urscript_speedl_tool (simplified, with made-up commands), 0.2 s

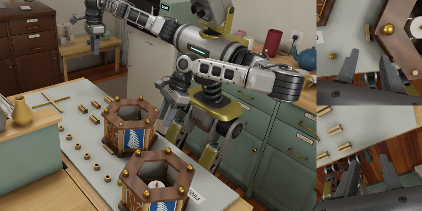R -235 503 1244, 0 100 0, -52 0 86, 34. L 69 568 841, -26 96 -12, -40 0 92, 34. Base. Camera 735, 4 52 85, 100 -8 0

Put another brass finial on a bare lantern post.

right: speedl(in_tool([0.000, 0.002, 0.001, 0.00, 0.00, 0.00]), a=5)
right: rq_move(177)
left: speedl(in_tool([-0.135, -0.123, 0.130, -0.15, -0.42, 0.56]), a=5)
left: rq_move(175)
set_base([0.000, 0.000, 0.00])
